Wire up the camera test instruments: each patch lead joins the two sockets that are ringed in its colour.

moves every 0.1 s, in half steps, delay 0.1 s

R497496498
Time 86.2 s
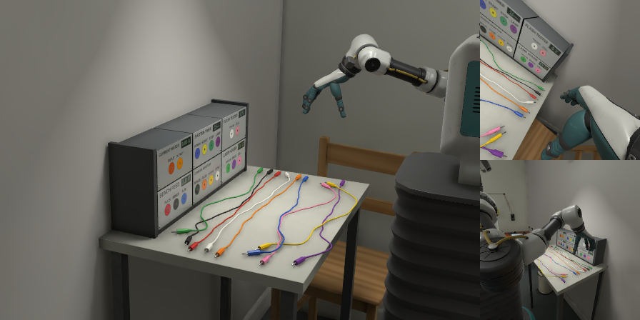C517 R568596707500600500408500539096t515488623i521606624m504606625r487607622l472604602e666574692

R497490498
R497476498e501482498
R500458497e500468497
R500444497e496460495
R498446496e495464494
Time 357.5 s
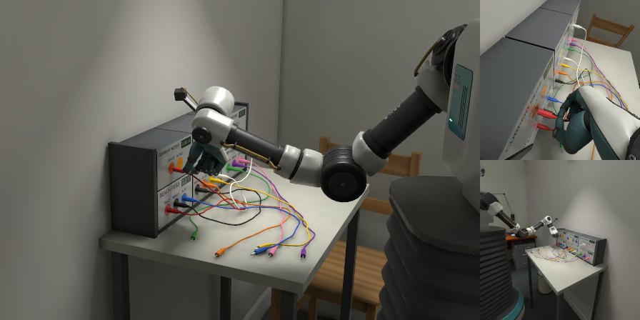C517 R474613599451587496541527587000t518539606i519551607m507543571r490540563l479540557e558593556

R487494500i502489493m500500497l501501498
R483492502t501512493m500500497r500500497l500500498
R478492506m500500497r500500497l500500498
R475492506m500500497l500500498
R472492506m500500497r499501498l500501498
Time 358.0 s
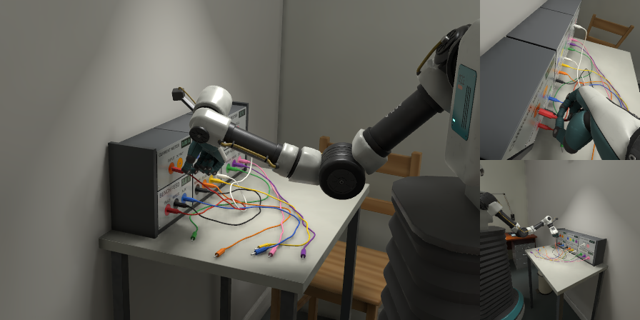C517 R473613599452587496542527587000t518539606i520551607m507544566r491540558l479541553e557592555

R472492506m500501498l500501498
Rm500501498r500501498
Rm500501499r500501499
Rl500500499
Rr500502499
R486496502t501510494i501491494m500500501r500501500
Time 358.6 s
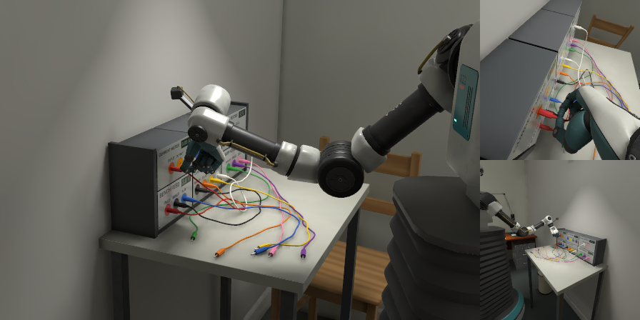C517 R472612600452587496542527587000t518539606i520551607m507545563r490542556l478542551e556591556

R497500500t500503498i500498498m500499505r500498502l501499503
R504500498t500496500i499507500m500500506r500498505l501498507
R505500496t499493501i498510501m500499508r500498509l500499505
R507494498t500492502i498510502m500500507l500499502
R507486498t500495501i499505501l500500502
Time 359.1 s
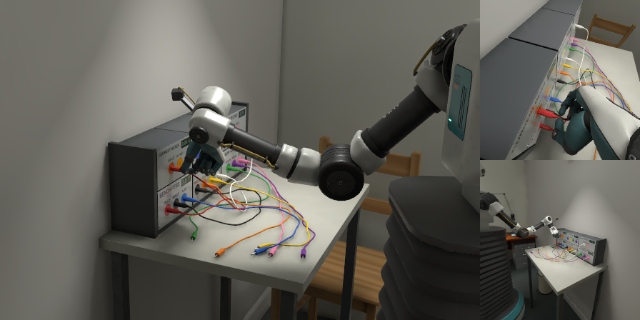C517 R472613600451587496541527587004t518533606i518561608m507544572r490540565l478540557e558593556

R511474499500496500500t500499500i500501500
R514460501502492501500l500500502
R519450502503484502500t499489501i498512499
R520440498503474502500t497482507i497522509
R521436493503466502500t497480513i498521514l501499501
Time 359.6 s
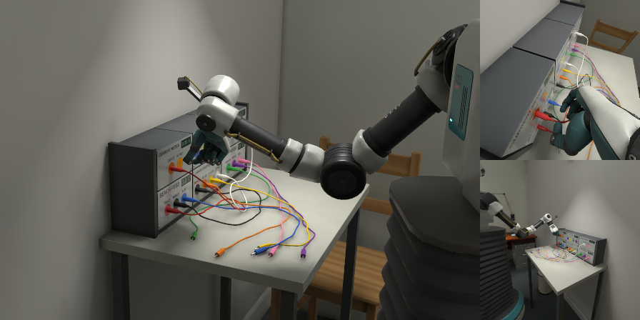C517 R476604600451587492532526591022t516522609i516574611m507544574r490540566l478540559e560593559

R519436489505460504500t497484512i499512511
R515444487505460504500t498491507i500506505
R514452485505458504500t499497502
R511462486505458504500
R511474486505458504500t501499500
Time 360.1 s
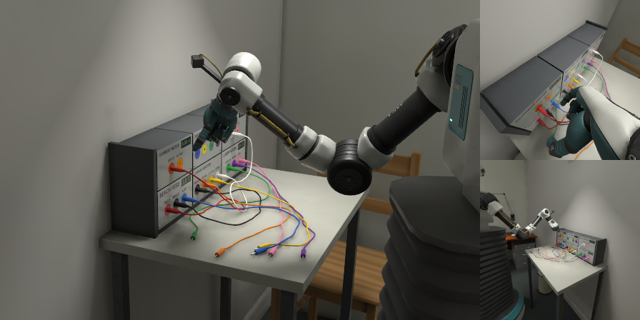C517 R479591597453586479498523597045t513507621i515589623m507544574r490540566l479539560e565593568

R511484486505458504500
R511490486505458504500
R508496486505458504500
R508502486505460504500t499500500
R507510488505460504500
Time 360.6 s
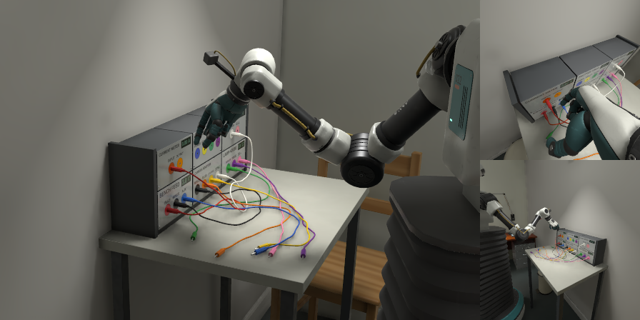C517 R482590594461586467463518591046t514505621i515589623m507544574r490540566l479539560e575592579

R507516488504458505500
R505522486504458505500
R505528486505458504500
R504534488506460505500
R503542490506460505500
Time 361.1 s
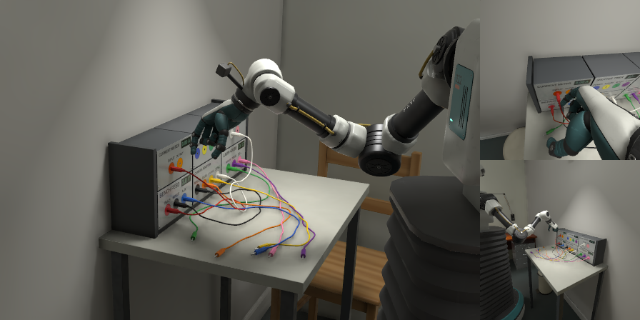C517 R483597591471586458433513573046t513505621i515589623m507544574r490540566l479539560e587589589

R503550490504458505500
R501554488505458504500
R501564488505460504500
R501574488505460504500
R500584490505458504500
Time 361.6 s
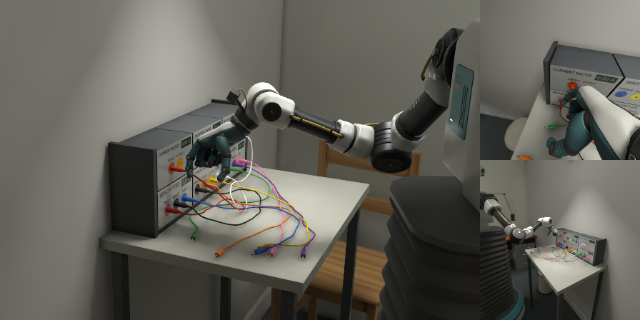C517 R484612588484587454411508545046t513505621i515589623m507544574r490540566l479539560e592590591

R499592489505458504500
R499592489505462504500
R499584492505466504500
R499566494505472504500
R501546496503480502500
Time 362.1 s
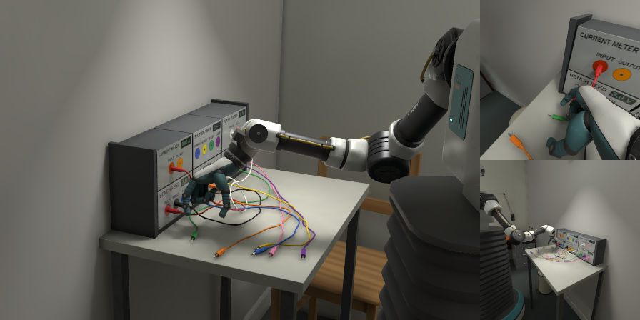C517 R484634587497589454401504516046t513505621i515589623m507544574r490540566l479539560e588594585

R501522496503488502500m499499500
R501508498
hold
R501496498
hold
R500498497
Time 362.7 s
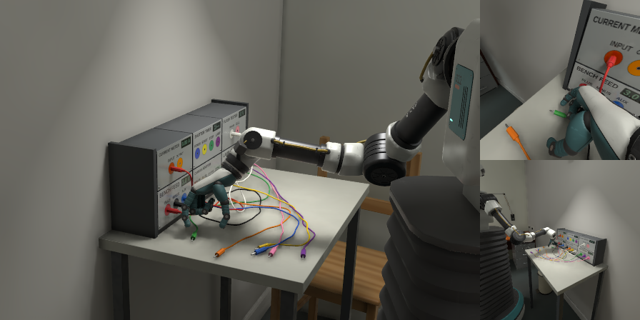C517 R484638587498589455401503510045t513505621i515589623m506543574r490540566l479539560e586594584

R500508497
R501518496
R502524497
R502524497
R504518498
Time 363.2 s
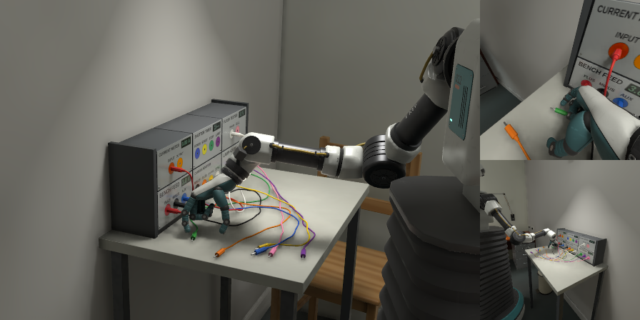C517 R484642586498589455401503510045t513505621i515589623m506543574r490540566l479539560e586595582

R510512497
R518504496
R526498495
R532496495498502499500i500499500
R535496494
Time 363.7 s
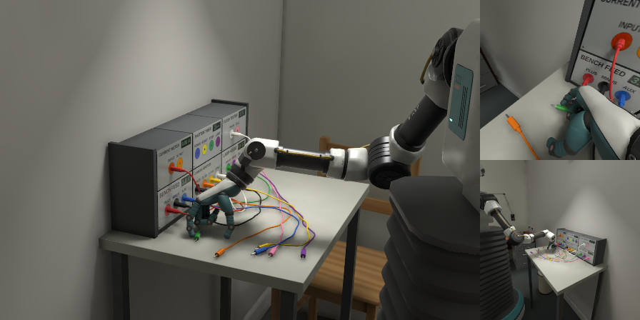C517 R489644586498589455401503511045t513505621i515589623m506543574r490540566l479539560e591596583

R532498495
R524496496t502502498i500496494
R514490495t503510491i501488485
R502484497t502512486i501489487
R493482499499500502500t501510488i501490492
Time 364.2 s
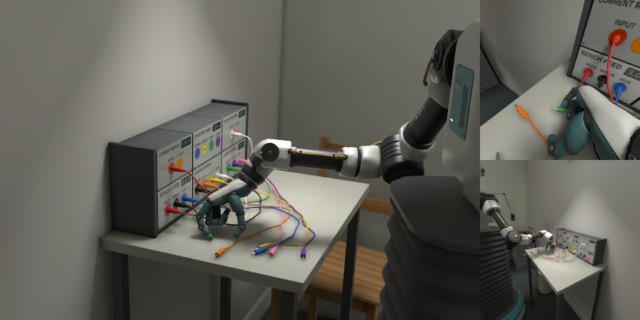C517 R494643585498589454401504511030t516515613i516577609m506543574r490540566l479539560e597595586

R487484500499498504500t501508493i501491498
R484488501498500506500t501510498i501488500
R482492501497500508500t501510500i501495500
R483496499i501495500
R488496499499500504500t500504500
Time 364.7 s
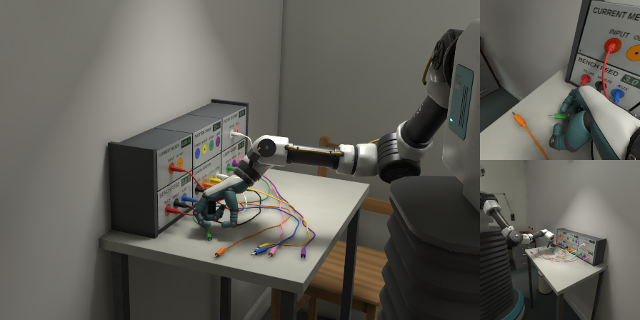C517 R490641586494588452401500511010t517529607i518565608m506543574r490540566l479539560e594594586

R494496498t499496499i500496499m501501500
R498498499499500502500t500499500i500499500
R501498498t500500499i500498499
Rt501506498i501494497m500500498r500501498l500501498
Rt500501500i500498500m499500500r500501500l500501500
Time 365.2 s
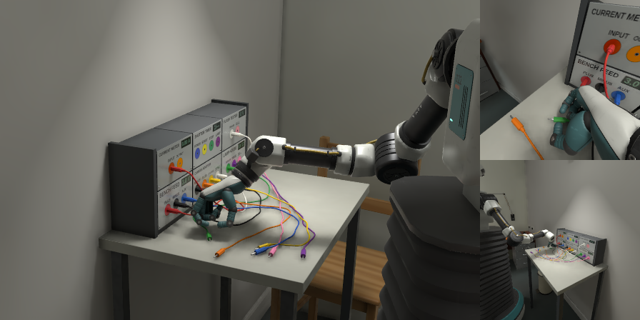C517 R489641586493587452401498511007t517530605i518560606m507544573r490540565l479539559e594594586

Rt500501501i499503501r500500501l500500501
Ri499504502
R497502500500494500500m500500501
R492510501500488500500
R486518502502484501500
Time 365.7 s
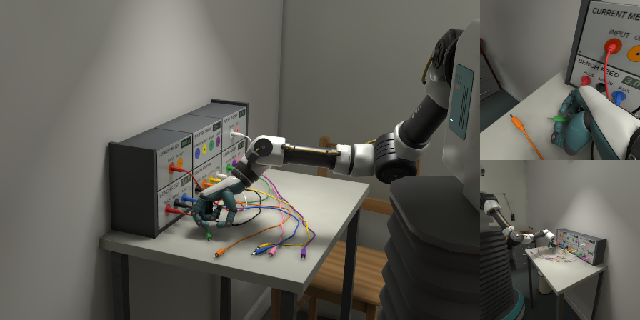C517 R488642586495587451400498507007t517531606i518563608m506544574r490540566l479539560e591594585

R486522502502484501500
R490524500500488500500
R497520498500494500500
R501514498
R501508498
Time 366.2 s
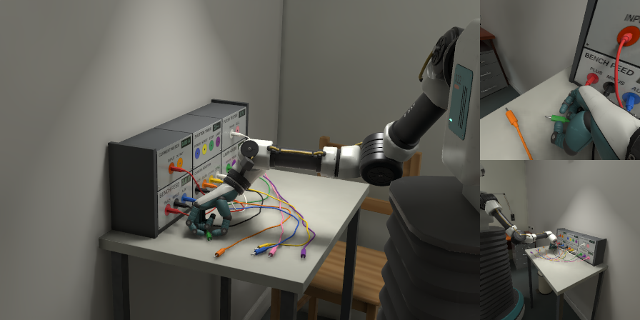C517 R486648587499587452400498499007t517531606i518563608m506544574r490540566l479539560e585594583

Rl500500499
hold
hold
Rt500505500i501495500
hold
Ri501495500
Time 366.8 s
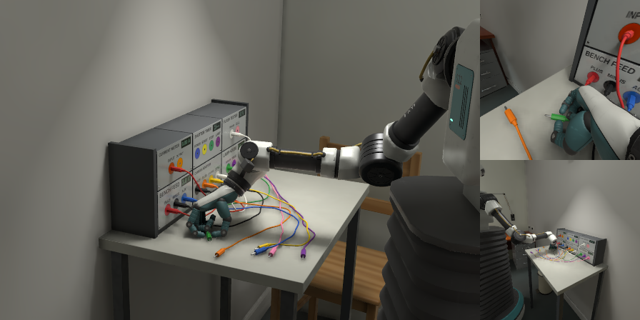C517 R486649587499588452400498499002t518535606i518559608m506544574r490540566l479539559e584594582

R502500497t499499501
Rt500499499i500497498m500500499r500500499
Rt500502498i500495497m500500497r500500497l500500498
Rt500505497i501493496l501500497
Rt500505498m500500497r500500497
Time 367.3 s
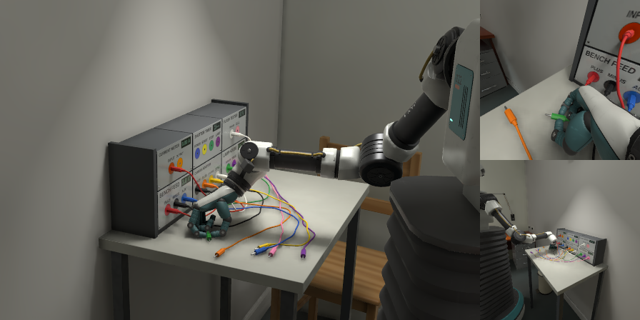C517 R486649587499588452400498499001t518534605i519557607m506544572r490540564l479539557e584594582

Rm500500497r500500497l501501498
Rt500505498m500500497r500500497l500500498
Rm500500497r500500497l500500498
Ri501494498m500500497r500500497l500500498
hold
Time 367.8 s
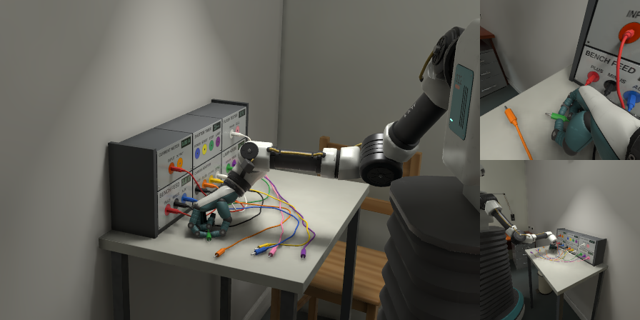C517 R486649587499588452400498499000t518535605i519556607m506544567r491540559l479540554e584594582

Rt500507497i501493497m500500497r500501498l500501498
R501496498t501512495i502489494m500501498
R501490498t501514494i503487493m500501498l500501499
R501476498498506499500t501514493m500501498r499501499l500501499
R502460501498512499500t500510495i502490495
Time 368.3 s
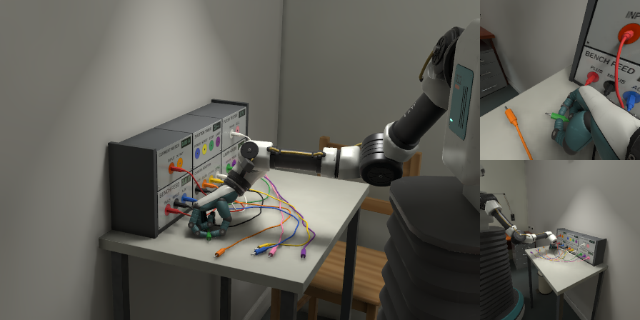C517 R486647587499587451400498500000t518535606i518556608m506545563r490541557l478541552e585594583

R505446514498516499500t500506497i501493497r499501499l500501499
R510438530501518498500r500501499
R514436551500522497500
R519438568498524499500r500501499
R520440579497528498500
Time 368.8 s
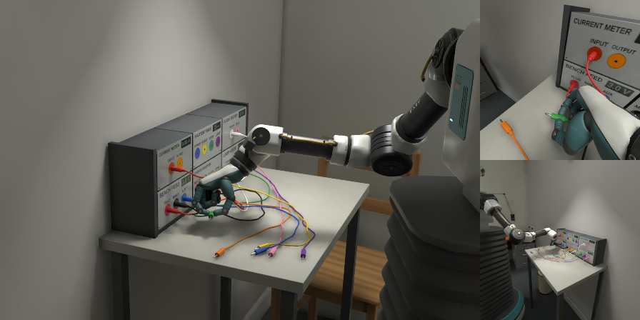C517 R488634596492587452401500517000t518535606i518556608m506545563r490542556l478542551e593588593

R520446582497530498500
R518452575497536498500
R517460566497538498500
R515464559498540496500t501508496i502492496
R516468555498540496500t501509495i502491495
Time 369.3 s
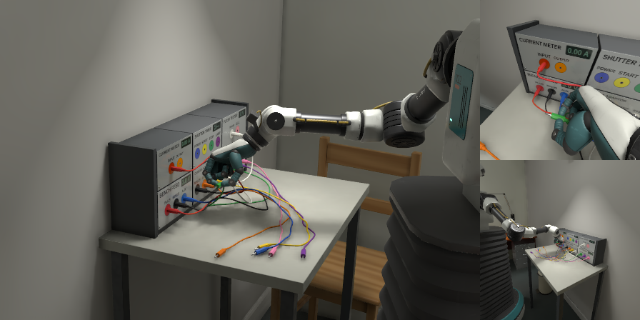C517 R492623615480586454411503545000t518535607i519556608m506545563r490543556l478542551e602576604

R513472548497540498500t500508496i501492495r500501500
R513476543497540498500t500507497i501493496
R509476540497542498500
R511478539498542496500
R510480536497540498500
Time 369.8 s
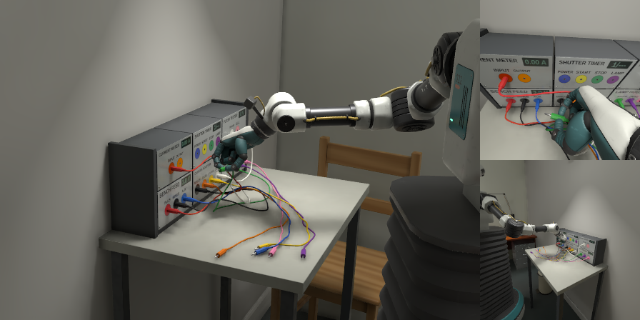C517 R494617627467586461432507573001t518535607i519556608m506545563r490543556l478542551e607569608

R510480533497540498500
R508482532498540496500
R508484529498542496500
R509484527497540498500
R508484526497540498500
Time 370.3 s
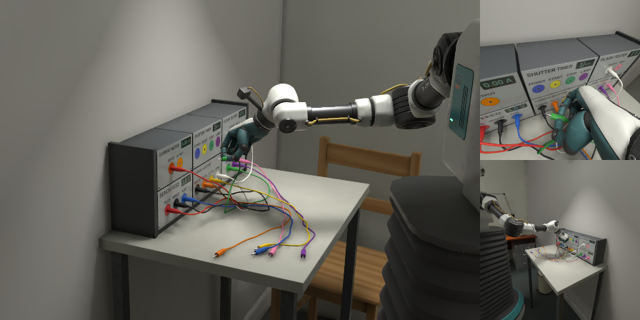C517 R496614636458586472461510592001t518535607i519556608m506545563r490543556l478542551e607569609

R506484528498540496500
R506488525496540495500t501508496i501492496
R506488525496540495500t500507496i500493496
R507488523498540496500
R507488523498540496500i501493496
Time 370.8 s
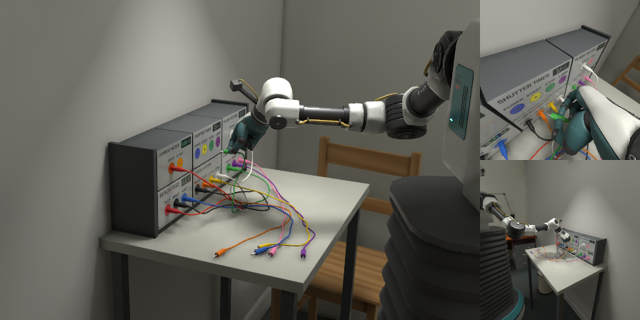C517 R497611643453587485495514599000t518535607i519556608m506545563r490543556l478542551e600575605

R507490523498540496500
R502492524498540496500
R498496522498540496500
R489500517500534497500t501509496i502492495
R485502513500528497500t500508496i501493496
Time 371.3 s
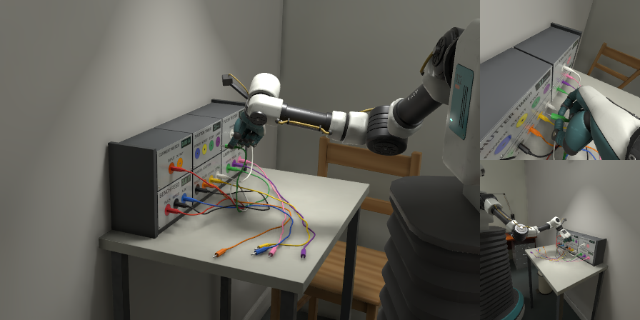C517 R497610650453588499528516595000t518535607i519556608m506545563r490543556l478542551e587582597

R485504509498522499500i501492496
R488504506498514499500i501493496
R494502501
hold
hold
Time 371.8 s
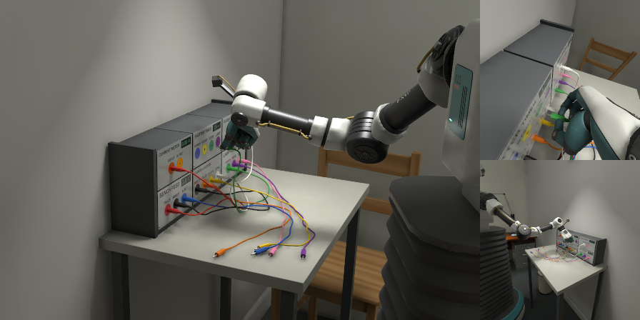C517 R494612652454589503538516591000t518535607i519556608m506545563r490543556l478542551e579584592

hold
hold
hold
R502494497
hold
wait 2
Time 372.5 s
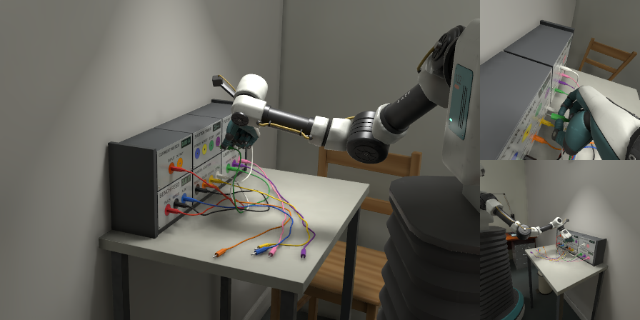C517 R495612651454589503538516591000t518535607i519556608m506545563r490543556l478542551e579584592

hold
R497496500502504501500
R492496504503508502500
R488498503502510504500
R488498503502508504500
R488496503
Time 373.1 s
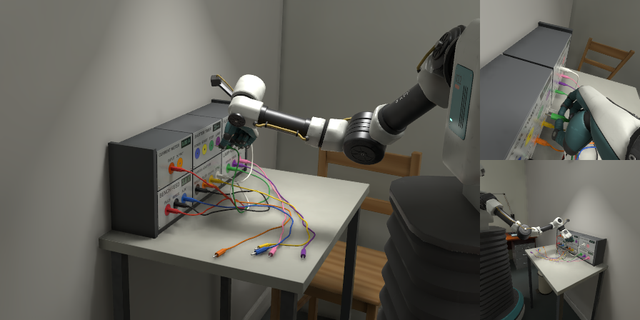C517 R493612652453588506542516589000t518535607i519556608m506545563r490543556l478542551e575584590

R490496503
R492496501
hold
R500496500
hold
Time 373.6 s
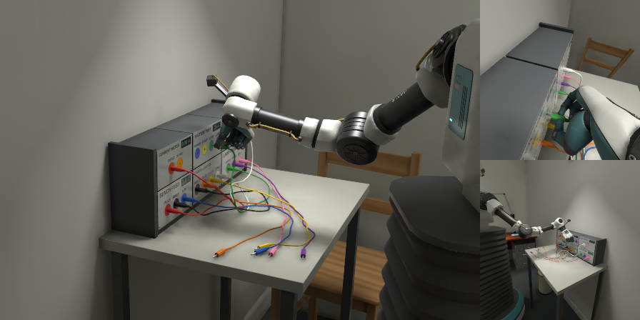C517 R490612653452588507543516589000t517535607i519556608m506545563r490543556l478542551e572583588

hold
hold
R497494498i502492495
R493494499
R490494500t501509496i501491495
